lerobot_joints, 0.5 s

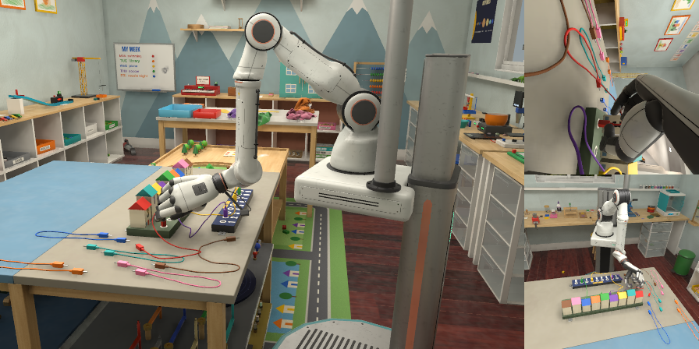R joints -27 47 132 147 79 102, 568 281 816, 79 -3 -61, 18 97 18, 11, tips 25 44 155, 25 90 157, 9 62 103, -14 57 93, -30 55 84. Torso joints 576. Base. Camera -275 1302 1338, 43 -86 -28, -89 -45 2
{"j1.pos": -26.7, "j2.pos": 47.1, "j3.pos": 131.8, "j4.pos": 147.0, "j5.pos": 78.9, "j6.pos": 101.7, "grip.pos": 8, "thumb_x.pos": 25.0, "thumb_y.pos": 43.8, "thumb_z.pos": 155.1, "index_x.pos": 25.1, "index_y.pos": 89.6, "index_z.pos": 157.0, "middle_x.pos": 8.7, "middle_y.pos": 61.8, "middle_z.pos": 102.7, "ring_x.pos": -14.1, "ring_y.pos": 57.2, "ring_z.pos": 93.4, "little_x.pos": -30.3, "little_y.pos": 55.4, "little_z.pos": 84.2, "t1.pos": 575.8, "forward.pos": 0.0, "left.pos": 0.0, "turn_left.pos": 0.0}

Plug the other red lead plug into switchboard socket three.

{"j1.pos": -13.0, "j2.pos": 37.4, "j3.pos": 136.4, "j4.pos": 108.7, "j5.pos": 64.0, "j6.pos": 118.0, "grip.pos": 7, "thumb_x.pos": 25.0, "thumb_y.pos": 44.1, "thumb_z.pos": 155.2, "index_x.pos": 25.3, "index_y.pos": 88.9, "index_z.pos": 157.0, "middle_x.pos": 8.7, "middle_y.pos": 61.7, "middle_z.pos": 105.0, "ring_x.pos": -14.2, "ring_y.pos": 57.2, "ring_z.pos": 93.7, "little_x.pos": -29.9, "little_y.pos": 55.4, "little_z.pos": 84.2, "t1.pos": 575.7, "forward.pos": -0.2, "left.pos": -0.1, "turn_left.pos": 0.0}
